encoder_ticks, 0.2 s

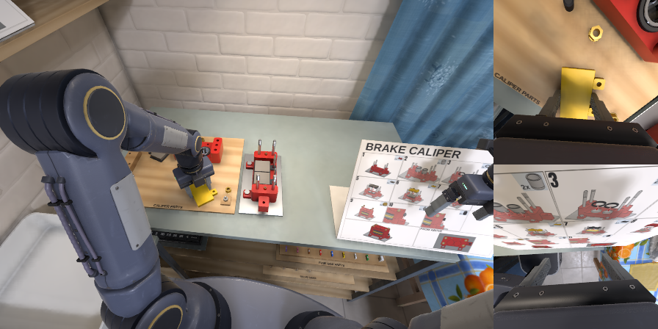R joints -32 14 -65 95 -5 69 -37, 382 -420 991, 0 0 -100, 12 -99 0, 100. L joints -20 27 -30 114 -10 40 43, 409 252 844, 0 0 -100, 68 -74 0, 56. Torso joints 452. Base. Head 12 50. Camera 47 15 1461, 62 13 -77, 20 -98 0
1679,2202,1305,3126,1988,2830,1632,100,1819,2355,1703,3340,1933,2508,2538,56,452,0,0,2048,2180,2620

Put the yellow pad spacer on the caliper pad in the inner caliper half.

1679,2202,1305,3125,1988,2830,1632,100,1820,2357,1704,3339,1934,2510,2536,46,452,0,0,2048,2181,2620
